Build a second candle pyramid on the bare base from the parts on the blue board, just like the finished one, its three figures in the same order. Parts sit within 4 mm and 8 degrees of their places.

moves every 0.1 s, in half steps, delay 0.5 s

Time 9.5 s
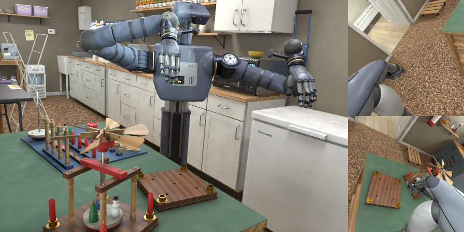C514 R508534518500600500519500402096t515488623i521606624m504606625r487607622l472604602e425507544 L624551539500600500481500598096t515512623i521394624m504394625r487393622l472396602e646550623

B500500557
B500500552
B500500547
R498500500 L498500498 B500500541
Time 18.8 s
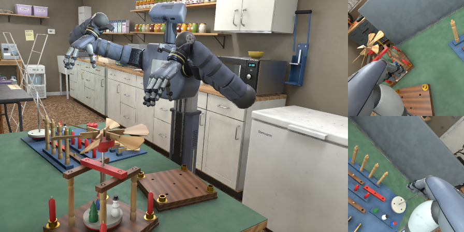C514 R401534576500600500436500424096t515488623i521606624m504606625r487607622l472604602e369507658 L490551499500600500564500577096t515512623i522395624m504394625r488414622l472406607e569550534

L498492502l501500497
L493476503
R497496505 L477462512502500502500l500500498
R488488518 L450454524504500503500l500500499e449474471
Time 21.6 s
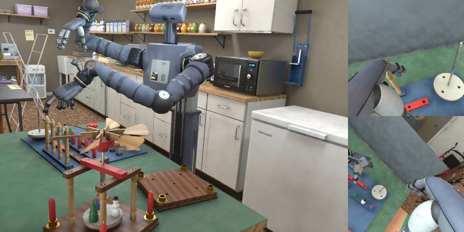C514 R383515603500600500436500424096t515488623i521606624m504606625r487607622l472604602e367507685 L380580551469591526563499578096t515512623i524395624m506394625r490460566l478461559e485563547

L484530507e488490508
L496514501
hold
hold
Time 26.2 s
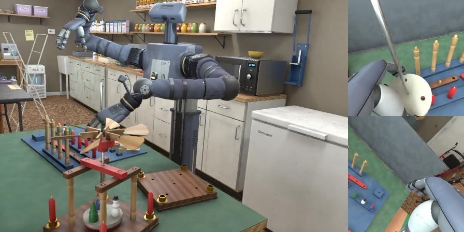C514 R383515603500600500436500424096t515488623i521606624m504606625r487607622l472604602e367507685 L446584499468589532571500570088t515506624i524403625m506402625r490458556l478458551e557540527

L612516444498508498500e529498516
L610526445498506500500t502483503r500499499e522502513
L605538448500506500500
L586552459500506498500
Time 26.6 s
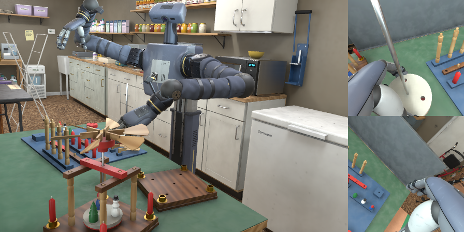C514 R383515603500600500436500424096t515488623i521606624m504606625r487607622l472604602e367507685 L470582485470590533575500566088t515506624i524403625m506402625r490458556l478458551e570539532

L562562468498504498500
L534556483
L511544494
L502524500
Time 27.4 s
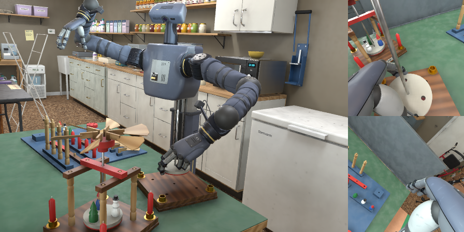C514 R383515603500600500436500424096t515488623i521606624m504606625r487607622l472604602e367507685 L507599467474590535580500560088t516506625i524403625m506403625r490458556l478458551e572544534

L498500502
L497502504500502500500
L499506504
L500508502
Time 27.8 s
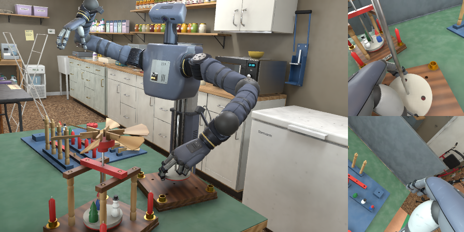C514 R383515603500600500436500424096t515488623i521606624m504606625r487607622l472604602e367507685 L507601467474590535580500560088t516506625i524403625m506403625r490457556l478458551e572544534

L500510500
L500510500
L500510500
L500508500
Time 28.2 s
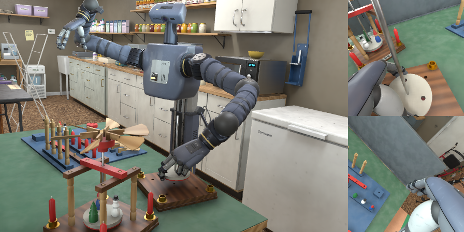C514 R383515603500600500436500424096t515488623i521606624m504606625r487607622l472604602e367507685 L507602468474590535581500559088t516506624i524403625m506403625r490457556l478458551e571544534

L500508500t499483503
L500510500
L500512500
L500510500
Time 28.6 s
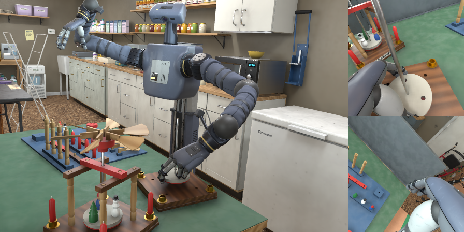C514 R383515603500600500436500424096t515488623i521606624m504606625r487607622l472604602e367507685 L507604468474590535581500559088t516506624i524403625m506403625r490457556l478458551e571545534

hold
L502500500
hold
L500500500
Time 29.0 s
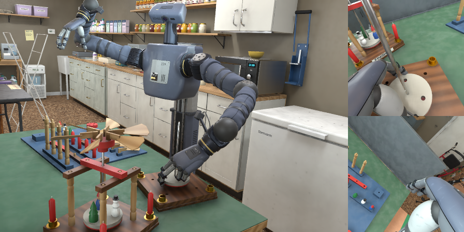C514 R383515603500600500436500424096t515488623i521606624m504606625r487607622l472604602e367507685 L507607468474590535581500559089t515507625i524403625m506403625r490457556l478458551e570547534

Lt500487502i499508501m501507500
Lt500496501i500503500m500502500
Lt500501500i500499500m500499500
Lt500502500i500498500m499498500
Lt500502499i500496500m500496500
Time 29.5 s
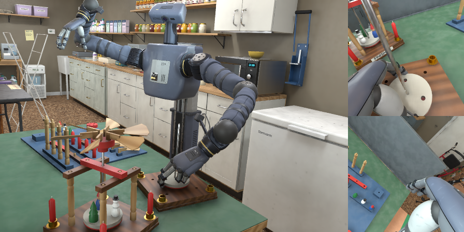C514 R383515603500600500436500424096t515488623i521606624m504606625r487607622l472604602e367507685 L507607468474590535581500559089t515507625i524403625m506403625r490457556l478458551e570547534

Li500496500m500495500
Lt500502499i500494499m500493500r500502504l500501501
Li500495499m500495500r500501503l501502505
Lt500502500r500502507l500501504
Li500499500r500500504l500501503
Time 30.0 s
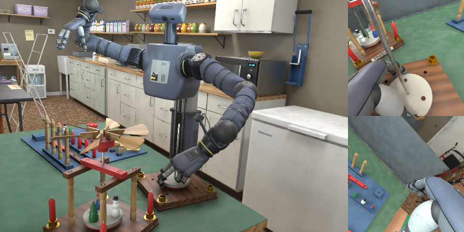C514 R383515603500600500436500424096t515488623i521606624m504606625r487607622l472604602e367507685 L507607468474590535581500559093t515510624i524401625m506401625r490457556l478458551e570547534

Lr500500504l500500502
Lr500500502
Lr500500502l501500502
Lr500500502
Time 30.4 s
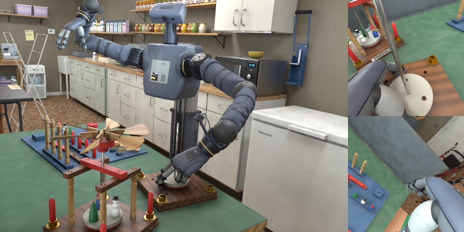C514 R383515603500600500436500424096t515488623i521606624m504606625r487607622l472604602e367507685 L507607468474590535581500559096t515511623i524395624m506394625r490458559l478460554e570547534

L502498500r500500502l500500502
L505484495r500501501
L509466488r500501501
L514452481
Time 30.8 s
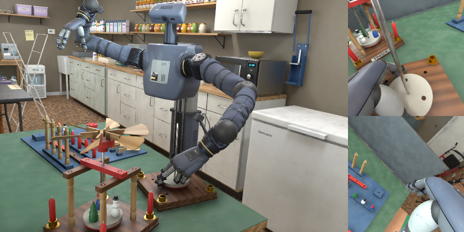C514 R383515603500600500436500424096t515488623i521606624m504606625r487607622l472604602e367507685 L507607468474590535581500559096t515513623i524394624m506394625r490459564l479460557e570547534

L517442479t500499500i500501500m500501500l501501501
L515426477
L511410476t500496501i500504501m500504500e486466487
L499404487498502498500t500494502i500505502e492462490
L480408506496502497500t500490503i500508502m500505501r500500498l500499498e506468499
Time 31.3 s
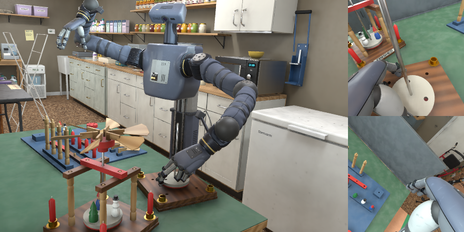C514 R383515603500600500436500424096t515488623i521606624m504606625r487607622l472604602e367507685 L508602466474590535581500559096t515512623i524394624m506394625r490460566l478460559e570545533

L455422529495500497500t500495500i500506500m500505500r499500500l500499500e523474509
L434438550493500494500t500493500i500507500m500509500r500500501e528476512
L418460569491500492500t500493499i500508499m500511500r500500501l500500501
L408478579491500492500t500491500i500510500m500512500
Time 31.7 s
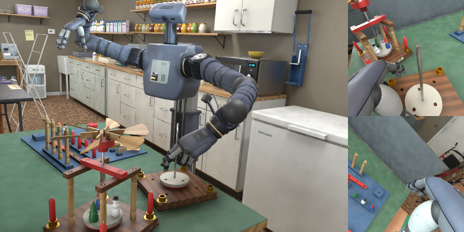C514 R383515603500600500436500424096t515488623i521606624m504606625r487607622l472604602e367507685 L511585461474590535581500559096t515510623i524397625m506396625r490460566l479461560e568538531

L405494584491500494500t500490500i500510500m500512500
L405504584489500494500t500490500i500511500m500512500
L407510585489502494500t500491500i500509500m501506500
L406514587489502494500t500491500i500504500m501505500
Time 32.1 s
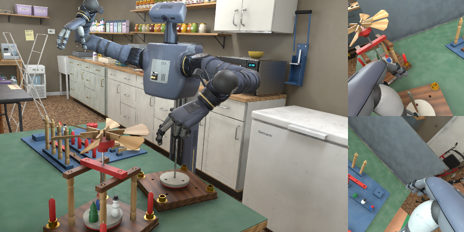C514 R383515603500600500436500424096t515488623i521606624m504606625r487607622l472604602e367507685 L500569468478593530581500559081t515501625i524406626m506404625r490460566l479460560e573533533

L408520587488500491500t500492500i500505500m500505500e459498479
L410524587488500489500t500498500i500506500m500505500
L410526587486500489500t500496500m500506500
L410530587484500488500t500496499i500502499m500503499
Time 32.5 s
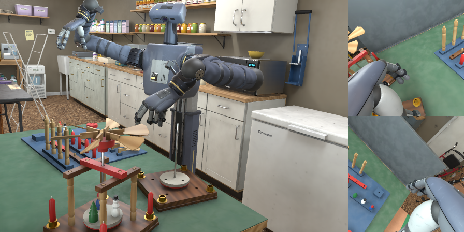C514 R383515603500600500436500424096t515488623i521606624m504606625r487607622l472604602e367507685 L479569487484596523581500559055t515489625i524419626m506419626r490460566l478460560e572533533

L410530587482500488500t500489498i500504499m500505499r500500498l501500498
L409526585482502488500t500499500i500500499m500501500r500500499l500501500e386508478
L407518585482502488500i500500501r500500501e372500486
L404512586482502488500i500498501r500500501e364500496
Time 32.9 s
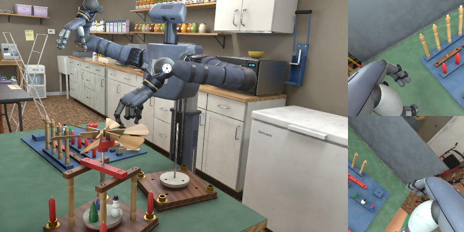C514 R383515603500600500436500424096t515488623i521606624m504606625r487607622l472604602e367507685 L460573506491599513581499558042t515482625i524426626m506425626r490460566l478460560e560534528

L405510584484504488500t500502500e359498509
L405508584484504488500e361494522
L405508584484504490500e355494539
L403508584484502490500e363494551
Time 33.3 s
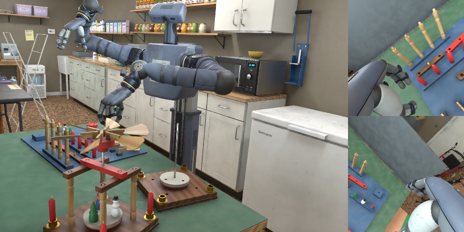C514 R383515603500600500436500424096t515488623i521606624m504606625r487607622l472604602e367507685 L440580524500600500582500558032t515476624i524429625m506429625r490460565l479461559e536536523

L405512584484502490500e368494564
L405516582484504490500
L410526579486504491500
L420534571487502493500
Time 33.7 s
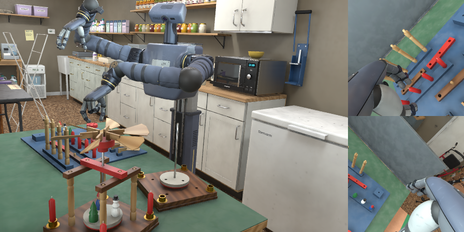C514 R383515603500600500436500424096t515488623i521606624m504606625r487607622l472604602e367507685 L419582543509599487583500556036t515479624i524427626m506428625r490460566l478461560e504535528

L443546549489502496500e438534571
L466554526495502497500e467548548
L489552504498502500500
L502542490
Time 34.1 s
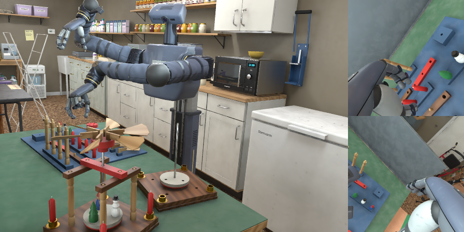C514 R383515603500600500436500424096t515488623i521606624m504606625r487607622l472604602e367507685 L398585561517595475584500554036t515479624i524427626m506428625r490460566l478461560e477535545

L506524489e507522495
L503508496500500500500e504514499
hold
hold
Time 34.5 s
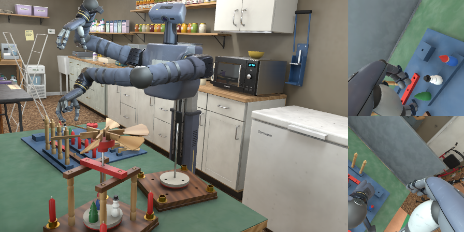C514 R383515604500600500436500423096t515488623i521606624m504606625r487607622l472604602e367506685 L387595570521593469585499553036t515479624i524427626m506428625r490460566l478461560e468543556

L505520495
L509538488e513530495
L510544484e517544497
L510540484t500495500i500506500m500504500
